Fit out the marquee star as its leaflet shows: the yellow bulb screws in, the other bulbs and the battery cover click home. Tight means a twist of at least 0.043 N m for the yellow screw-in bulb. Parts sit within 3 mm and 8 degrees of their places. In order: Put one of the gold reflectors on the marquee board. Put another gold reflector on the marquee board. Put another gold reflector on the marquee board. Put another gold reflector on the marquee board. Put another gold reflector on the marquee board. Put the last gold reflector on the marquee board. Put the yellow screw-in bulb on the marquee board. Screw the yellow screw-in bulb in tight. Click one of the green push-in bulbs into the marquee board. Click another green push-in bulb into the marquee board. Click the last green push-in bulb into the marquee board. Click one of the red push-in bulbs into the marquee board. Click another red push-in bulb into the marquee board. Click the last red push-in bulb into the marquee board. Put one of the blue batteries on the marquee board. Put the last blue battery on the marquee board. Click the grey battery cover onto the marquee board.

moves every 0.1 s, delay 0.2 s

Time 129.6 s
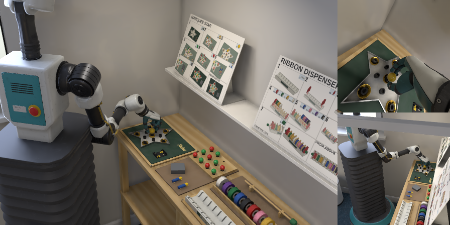C529 R479773697500600500579501561033t514524624i524571626m506571625r490541557l478542551e431723607

R500498500500450500500r500500504l501498503
R500498500500449500500l501499503
R500498500500448501500r500500502
R500498500500447501500l500500502
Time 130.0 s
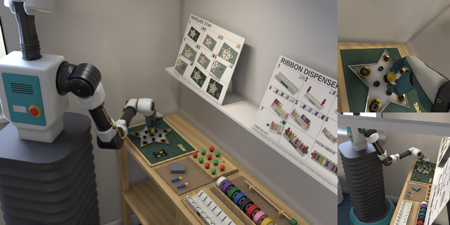C529 R480773697500600499525501597037t515521624i524573626m506573625r490540564l479539556e442724600

R500498500500446501500
R500497500500449501500t500510500i500494500m500489500l500500501
R500497500500454502500t500511500m500488500
R499497500500464501500i500494500m500494500
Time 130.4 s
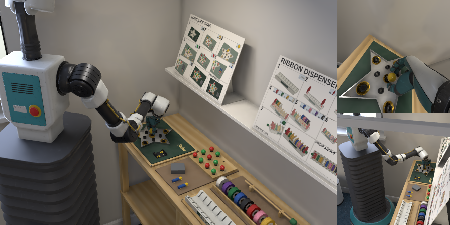C529 R480773697501600499455501589037t515521624i524573626m506573625r490540566l479539559e456717606

R499497499500478501500t500498500i500494500m500500499
R498498499t499503499i499497499m500496498
R499498499500500500500t500509498i499496499m500494498r500500498l500501498
R499498498500509500500t500510498i499497499r500500497l501500497
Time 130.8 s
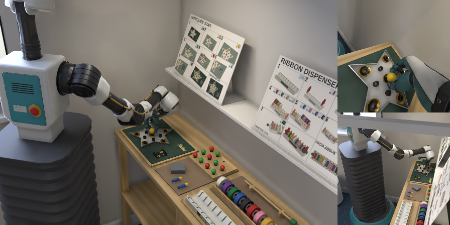C529 R480773697500600500418500557025t516527625i524567626m506567626r490540566l479539559e460706621

R499498498500523500500l501500497
R499498499500537500500r500500497l501500497
R498498498500547500500t501510497i499495498m500494498r500500497
R498498498500551500500t501511497m500493498l500500498
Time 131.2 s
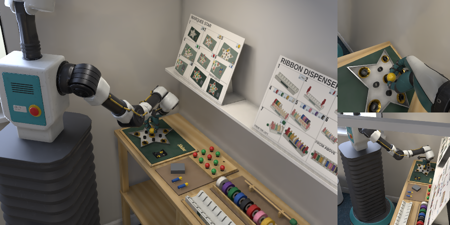C529 R480773697500600500425500566024t515527625i524566626m506565626r491540563l479539557e460709617

R498498499500552499500t501512497r499500497l500500498
R498498499500551499500t501511497i500495499m500492497l500500498
R498498499501551499500r500501497l500501498
R498498499501551499500r500501498
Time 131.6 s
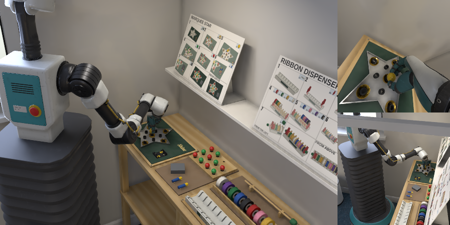C529 R480773697499600499482501598022t515529624i524566625m506565626r490540560l479539554e452720602

R497498500500551499500
R497498500499551499500i499495499r500501499l500501499
R497498500499548499500
R497498500500545499500t501510498
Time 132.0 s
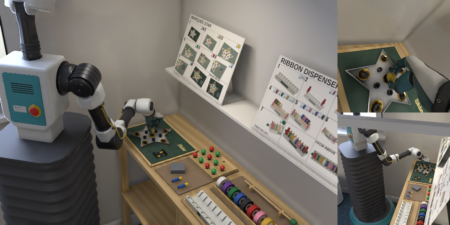C529 R480773697499600500550500587022t515529624i524566625m506566626r490541557l479540552e438725601

R498498500500534499500t501505499i499498499m500496499
R498498500500518499500t500499500i500501500m500501500r500499500l500499501
R498498500499505499500t500498500i500503500m500502500
R498498499499497500500t500496500i500505500m500504500
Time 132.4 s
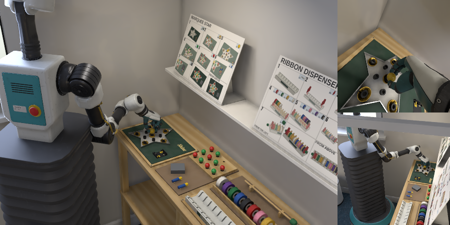C529 R480773697499600501590500544022t515529624i524566625m506566626r490542557l478541551e430722609

R499498499499485500500t500493500i500507500m500507499r500499502l500500502
R500499499500472500500t500494500i500504500m500507499r499501505l501498503
R500499499500460500500m500503499r500500505l501499505
R500498499500454500500r500499504
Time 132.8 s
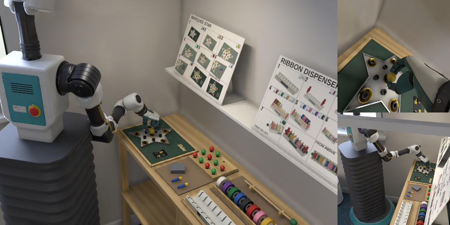C529 R479773697500600500588500547031t515525624i524571625m506570626r491540557l478540553e430722609

R500498499500450500500r500499503l500500503
R500498499500449500500m500499500
R500498500500449500500r500500502l500500502
R500498500500448501500
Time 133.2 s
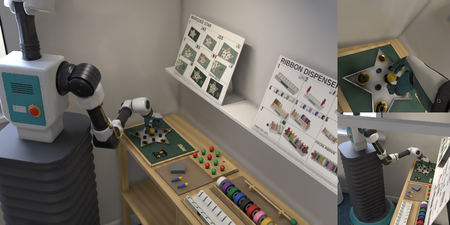C529 R480773697500600499547501588038t515521624i524573625m506574625r490540563l479539557e438724601

R500498500500448501500r500500502
R500498500500447501500r500501501
R499498500500448501500t500506500i500494500m500495500
R499497500500452501500t500501500i500499500m500499500
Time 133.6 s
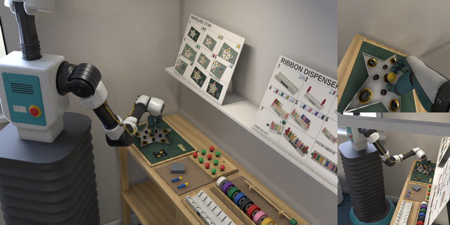C529 R480773697501600499479501598037t515521624i524573625m506573625r490540565l479539559e452720602

R499497500500458501500t500503500i500497500m500497500
R499497500500472501500t500504500i500495500m500495500
R498497499499487501500t500504500m500495500
R498498498499498500500t500504500i500494500m500495500
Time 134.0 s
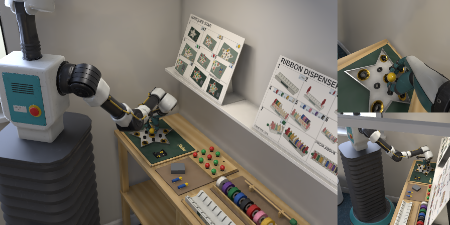C529 R480773697501600500424500565032t515523624i524570625m506571625r490540566l479539559e460709617

R499498498500504500500t500499500i499500500m500495500
R499498498500517500500t501504499i499497499m500499499
R500498498500532500500t501509498i499496499m500498499r500500498l500501498
R499499498500544500500t501513497i499493498m500496498r500500497l501500497
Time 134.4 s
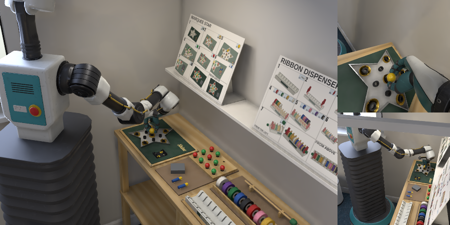C529 R480773697500600500418500557025t515526625i524566626m506565626r490540566l479539559e460706621

R499498498501550500500t501511497l501501497
R498498499501553499500i499492498m500494498r500500497l501501497
R498498499501552499500r500500497
R498498499500552499500t502509498m500493498l500500498
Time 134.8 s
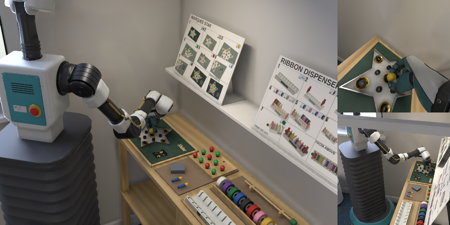C529 R480773697499600499458500591023t514528624i524566626m506566625r490540563l479539557e456717606

R498498499500552500500r500500497l500500498
R498497499501551499500
R497498499501551499500r500501497l500501498
R497498499500551499500
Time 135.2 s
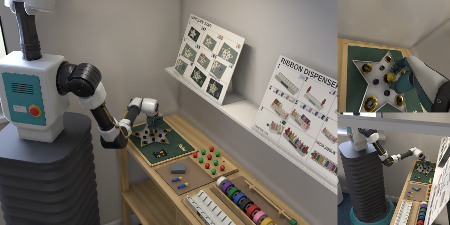C529 R480773697499600499527501596022t514528624i524566626m507566625r490540560l479540554e443724600

R497497500500547499500
R497497500500540499500r499501499l500501499
R497497500500524499500
hold
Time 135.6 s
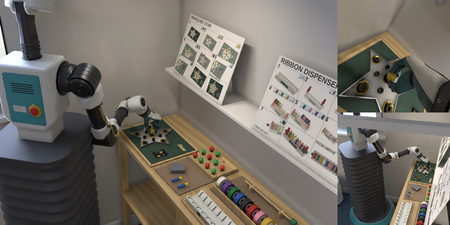C529 R480773697499600500581501559022t515529624i524566626m507566626r491541557l479541552e431723607

Rt502509498r500501499l500500499
hold
Rt502508498i499493498
Rt501504499i499497499m500497499
